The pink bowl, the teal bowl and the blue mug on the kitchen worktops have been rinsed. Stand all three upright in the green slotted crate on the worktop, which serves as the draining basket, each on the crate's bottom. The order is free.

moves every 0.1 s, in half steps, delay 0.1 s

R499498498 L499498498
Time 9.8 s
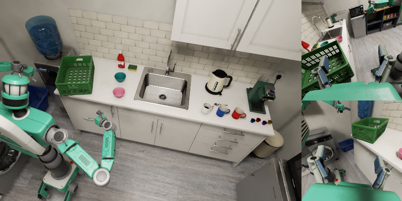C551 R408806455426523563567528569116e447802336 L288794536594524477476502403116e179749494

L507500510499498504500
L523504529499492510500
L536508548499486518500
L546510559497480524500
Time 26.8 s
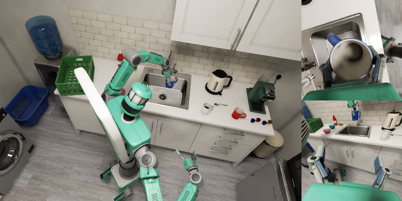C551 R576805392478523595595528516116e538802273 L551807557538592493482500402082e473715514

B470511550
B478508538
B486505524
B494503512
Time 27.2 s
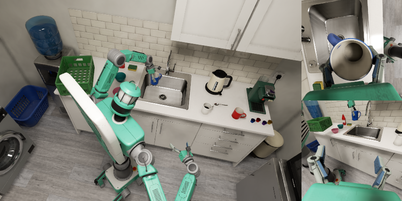C551 R568805402467523592592527527116e544802279 L524807563539592497494499400082e451715511

B500503509
B502507517
B503514531
B504520545
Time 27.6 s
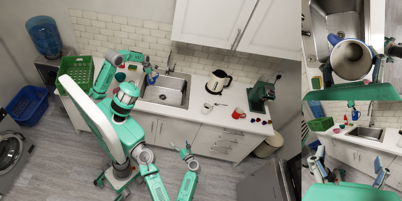C551 R569806408462522590591528531116e549802286 L517807566537593500499500400082e445715513

B505525556
B505528565
B505531573
B505532578
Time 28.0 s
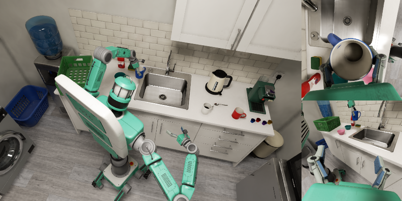C551 R560806439447523581584528547116e565802314 L480807585538592506517499401082e420715519

B505533580
B506533580
B506532577
B505530572
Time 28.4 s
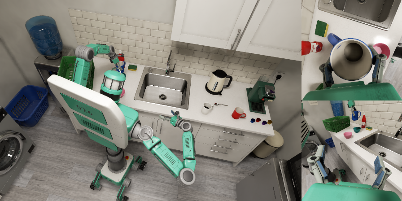C551 R544806472430523567571528565116e576802351 L433807597536592514538500408082e389715518

B504526565
B504522555
B503518543
B502513530
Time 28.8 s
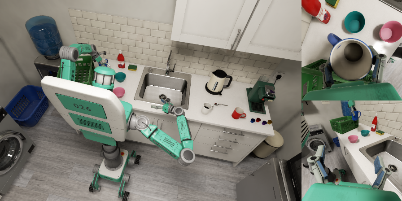C551 R527805493420523555560528575116e579802378 L398807598533592520553499415082e369715514

B501506516
hold
hold
hold
